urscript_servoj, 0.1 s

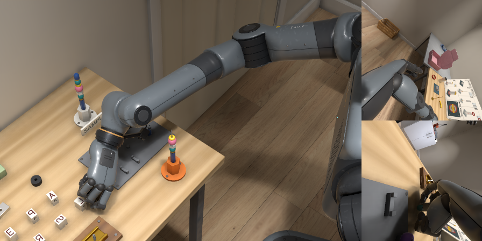R joints 60 21 -59 74 92 -41 -83, 630 152 9, 49 36 -80, -45 88 12, 10, tips 17 28 107, 26 65 109, 6 44 75, -13 40 67. L joints -34 27 98 137 -97 88 -85, 246 505 342, 95 -18 -27, -7 -92 39, 96, tips 17 13 122, 29 -106 123, 6 -107 125, -18 -107 121. Torso joints 531. Base. Camera 227 724 1099, 19 -60 -77, -95 -30 0
servoj([1.0556, 0.3700, -1.0332, 1.2997, 1.6009, -0.7237, -1.4426]) # right
rq_move(228) # right
set_thumb([0.017, 0.028, 0.107]) # right
set_index([0.026, 0.065, 0.109]) # right
set_middle([0.006, 0.044, 0.075]) # right
set_ring([-0.013, 0.040, 0.067]) # right
servoj([-0.5853, 0.4778, 1.7131, 2.3941, -1.6940, 1.5390, -1.4815]) # left
rq_move(0) # left
set_thumb([0.017, 0.013, 0.122]) # left
set_index([0.029, -0.106, 0.123]) # left
set_middle([0.006, -0.107, 0.125]) # left
set_ring([-0.018, -0.107, 0.121]) # left
set_torso([0.531])
set_base([0.000, 0.000, 0.0000])

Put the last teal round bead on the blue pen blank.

servoj([1.0502, 0.3680, -1.0348, 1.2976, 1.5992, -0.7198, -1.4479]) # right
rq_move(229) # right
set_ring([-0.013, 0.040, 0.066]) # right
set_base([0.000, 0.000, 0.0001])
